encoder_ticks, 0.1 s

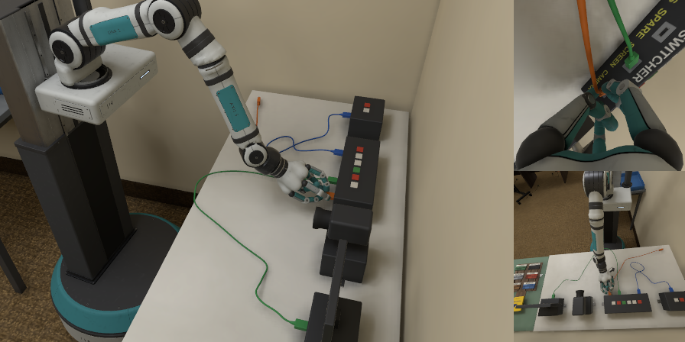R joints 2 61 95 -38 -30 39, 771 58 49, 72 29 -63, 68 -10 73, 40, tips 0 28 100, 12 3 145, 12 17 147, -20 28 147, -8 -2 145. Torso joints 757. Base. Camera 970 -944 1012, -28 70 -66, 93 37 0
2068,2741,3129,1611,1703,2494,40,0,28,100,12,3,145,12,17,147,-20,28,147,-8,-2,145,757,0,0,2048

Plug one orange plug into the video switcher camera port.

2069,2739,3130,1614,1702,2493,48,0,28,100,20,0,145,20,28,147,-20,27,147,-15,-6,145,757,0,0,2048
